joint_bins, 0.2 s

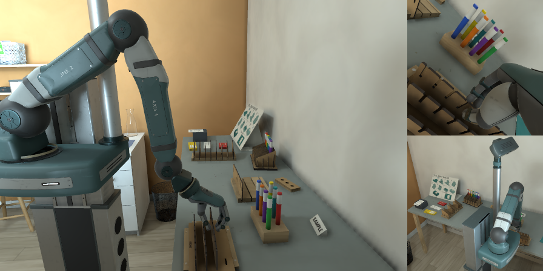R joints -95 49 124 -33 -2, 4 477 74, 1 4 -100, -11 99 4, 12, tips 15 34 124, 21 60 125, 4 61 125. Torso joints 748. Base. Camera 669 494 534, -97 -6 -26, -5 100 -2

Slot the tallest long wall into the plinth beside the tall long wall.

127 107 134 143 129 37 128 127 128 128 128 128 128 128 128 128 128 128 128
